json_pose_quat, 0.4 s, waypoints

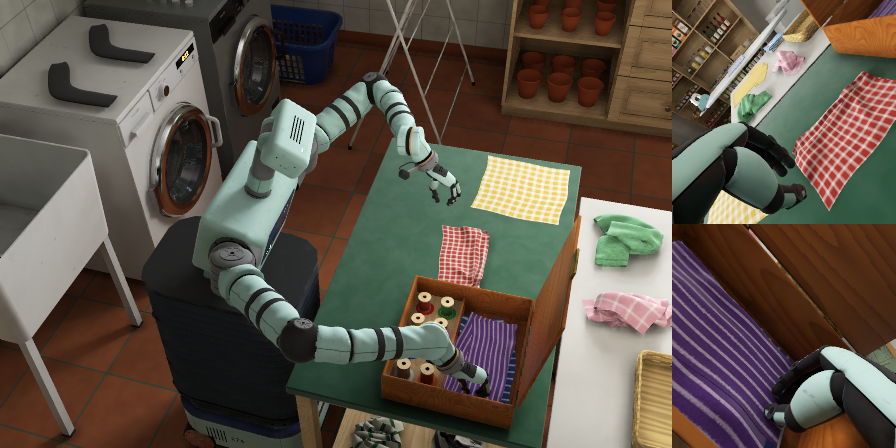R 721 -273 27, 2 1 -100, 100 0 2, 10, tips 13 28 105, 17 51 105, 3 50 106. L 539 246 122, 0 0 -100, -100 0 0, 19, tips 13 -23 104, 18 -55 105, 4 -56 105. Base. Camera 800 -1304 1550, -25 67 -69, 95 30 -5
{"right": {"position": [0.721, -0.273, 0.027], "rotation": [0.006, 0.708, 0.706, 0.011], "gripper": 0.010, "thumb": [0.013, 0.028, 0.105], "index": [0.017, 0.051, 0.105], "middle": [0.003, 0.050, 0.106]}, "left": {"position": [0.539, 0.246, 0.122], "rotation": [0.000, -0.708, 0.707, -0.002], "gripper": 0.019, "thumb": [0.013, -0.023, 0.104], "index": [0.018, -0.055, 0.105], "middle": [0.004, -0.056, 0.105]}, "base": [0.000, 0.000, 0.000]}

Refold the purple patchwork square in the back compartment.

{"right": {"position": [0.719, -0.273, 0.025], "gripper": 0.011, "thumb": [0.012, 0.028, 0.104], "middle": [0.003, 0.051, 0.105]}, "left": {"gripper": 0.020, "thumb": [0.012, -0.023, 0.104], "middle": [0.003, -0.056, 0.105]}}
